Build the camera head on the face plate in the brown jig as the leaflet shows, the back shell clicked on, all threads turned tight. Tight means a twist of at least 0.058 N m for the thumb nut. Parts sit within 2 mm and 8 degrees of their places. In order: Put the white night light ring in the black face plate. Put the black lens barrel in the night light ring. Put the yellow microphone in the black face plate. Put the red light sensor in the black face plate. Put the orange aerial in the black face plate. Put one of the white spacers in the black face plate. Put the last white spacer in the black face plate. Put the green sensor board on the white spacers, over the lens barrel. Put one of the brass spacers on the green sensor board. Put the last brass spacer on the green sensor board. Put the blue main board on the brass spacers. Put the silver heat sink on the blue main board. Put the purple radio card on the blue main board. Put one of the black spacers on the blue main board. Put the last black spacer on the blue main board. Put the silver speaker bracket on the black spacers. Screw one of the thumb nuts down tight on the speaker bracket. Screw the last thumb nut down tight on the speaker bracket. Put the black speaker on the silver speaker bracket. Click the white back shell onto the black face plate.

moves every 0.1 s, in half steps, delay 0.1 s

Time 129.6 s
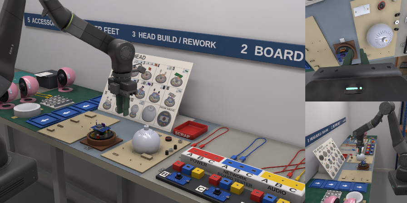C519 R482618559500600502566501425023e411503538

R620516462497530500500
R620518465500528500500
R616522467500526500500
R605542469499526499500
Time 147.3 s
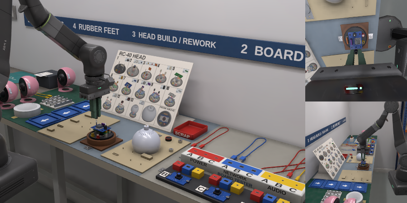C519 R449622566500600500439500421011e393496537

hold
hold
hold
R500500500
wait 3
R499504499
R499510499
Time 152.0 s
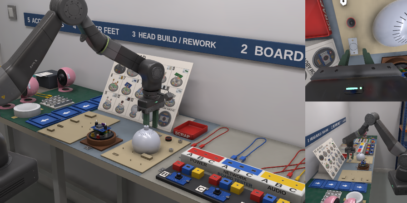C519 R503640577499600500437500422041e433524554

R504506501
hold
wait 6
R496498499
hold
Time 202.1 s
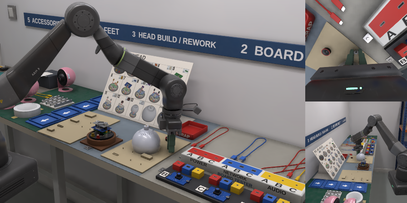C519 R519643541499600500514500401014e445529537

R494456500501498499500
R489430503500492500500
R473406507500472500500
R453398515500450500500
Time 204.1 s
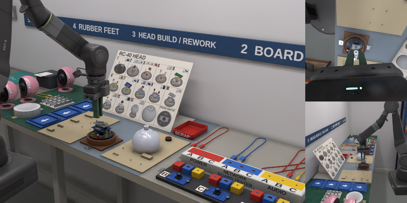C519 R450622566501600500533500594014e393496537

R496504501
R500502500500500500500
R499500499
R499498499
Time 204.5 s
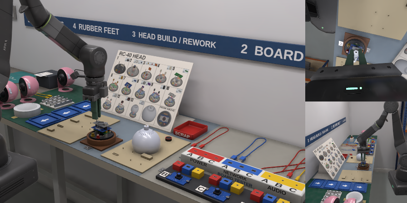C519 R450623566501600500531500595014e394496538

hold
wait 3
R500500500
hold
hold
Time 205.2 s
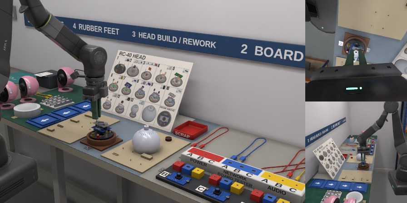C519 R450623566501600500532500595014e394496538

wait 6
R500502500
R500506500
R499508499
R499508499
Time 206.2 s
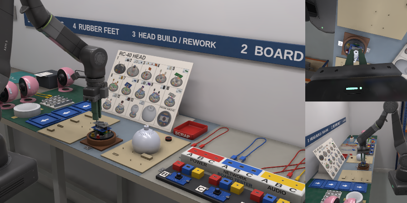C519 R450624566501600500532500595014e395497539

R499506499
R497506500
R497504500
hold
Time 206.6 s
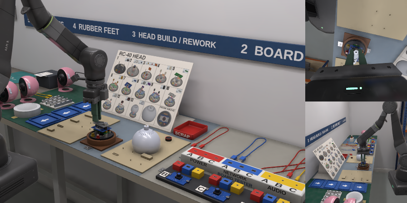C519 R450626566501600500532500595014e395497539

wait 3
R499500499501546501500
R499500499501592501500
R499500499500606500500
R499500499500608500500
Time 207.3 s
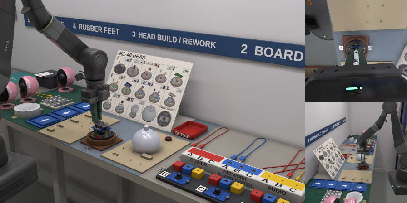C519 R450626566500600500570500572014e395497539

R499500499500608500500
R497500500500608500500
R497500500500608500500
R497500500500608500500
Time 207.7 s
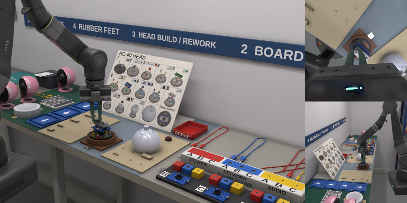C519 R450626566500600500600500497014e395497539

R499500499500610500500
R499500499500610500500
R500500500500608500500
R500500500500608500500
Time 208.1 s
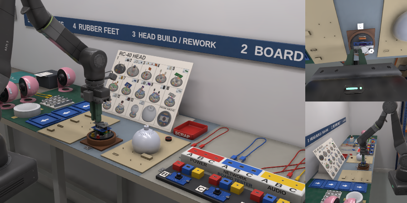C519 R450626566500600500565500424014e395497539

R500500500500608500500
R500500500500608500500
R500500500500608500500
R500500500500610500500
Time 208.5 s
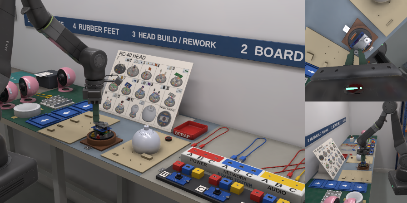C519 R450626566500600500487500401014e395497539

R500500500500610500500
R500500500500608500500
R499500499500608500500
R500500497500608500500
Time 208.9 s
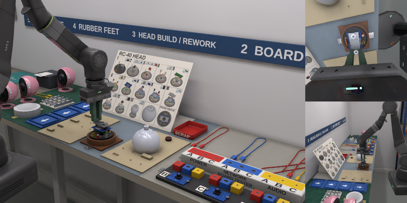C519 R450626566500600500418500443014e395497539

R501500499500608500500
R501500499499608499500
R501500499499608499500
R499500499500602500500
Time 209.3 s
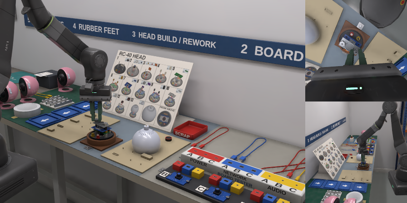C519 R450626566500600500403500522014e396497540

R499500499500564500500
hold
hold
hold
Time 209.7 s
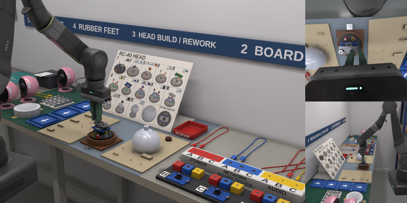C519 R450626566500600500418500557014e396497540

R499500499500500500510
R499500499500500500507
hold
hold
R499498499500474500500
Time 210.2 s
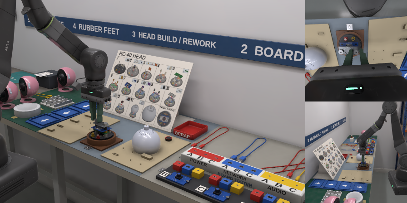C519 R450626566500600500418500557021e396497540

R499498499500428500500
R499498499500396500500
R499500499500388500500
R499500499500386500500
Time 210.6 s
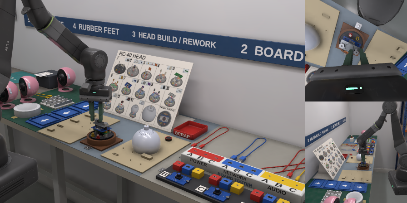C519 R450626566500600500400500492021e396497540

R497500500500386500500
R499498501500386500500
R500498500500386500500
R499498499501388501500
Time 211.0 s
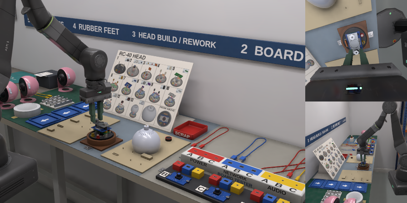C519 R450626566500600500442500418021e396497540

R499500499501388501500
R499500499500386500500
R499498499500386500500
R497498500500386500500
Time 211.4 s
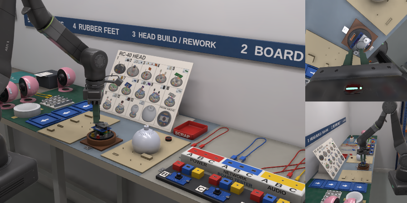C519 R450626566500600500525500403021e396497539

R499500501500386500500
R500500500500386500500
R499498499500388500500
R499498499500388500500
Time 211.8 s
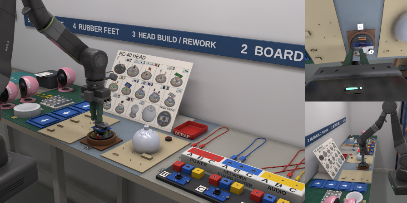C519 R450626566500600500590500457021e396497540

R499498499500386500500
R499500499500386500500
R497500500500386500500
R497500500500386500500
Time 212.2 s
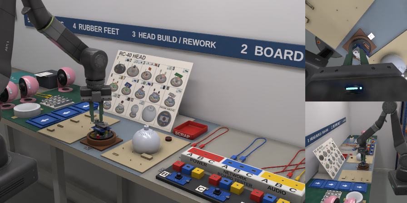C519 R450626566500600500591500542021e396497540

R499498499500386500500
R499498499500388500500
R500498500501388501500
R500500500501412501489
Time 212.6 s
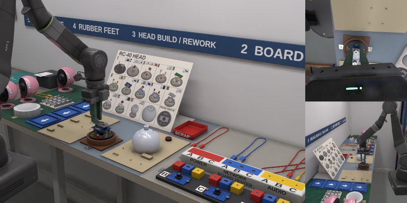C519 R450626566500600500527500596021e396497540

R499500499501458499500
hold
hold
R500498500500528500500
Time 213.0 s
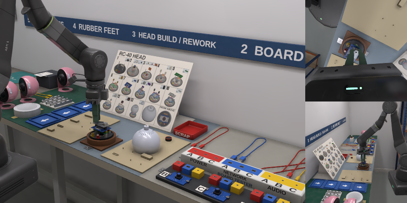C519 R450626566500600500509500600014e396497539

R500498500500574500500
R497500500500604500500
R497500500500612500500
R497500500500614500500
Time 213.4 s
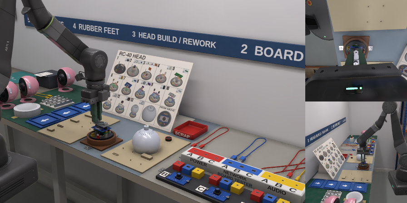C519 R450626566500600500571500571014e396497540

R499500499500614500500
R499500499500614500500
R500498500500614500500
R500498500500614500500
